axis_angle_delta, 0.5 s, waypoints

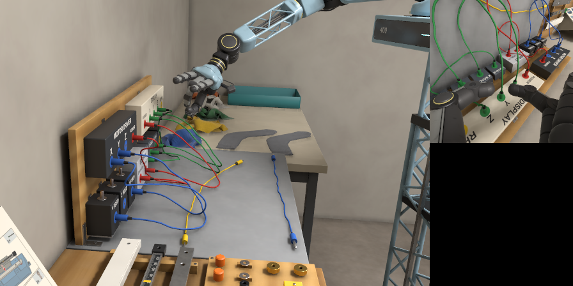R 706 -267 196, 57 50 -65, 19 69 70, 23, tips 0 -24 158, 30 123 158, 0 22 160, -30 124 157. Base. Camera 880 1143 529, -18 -94 -30, -98 18 4

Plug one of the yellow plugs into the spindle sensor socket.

position: -12.4 -0.5 -1.8; rotation: -0.58 0.30 -0.76 32.4; thumb: 0.0 0.0 0.0; index: 0.0 0.2 -0.2; middle: 0.0 0.0 0.0; ring: 0.0 0.0 0.0
base: 0.0 0.0 0.0
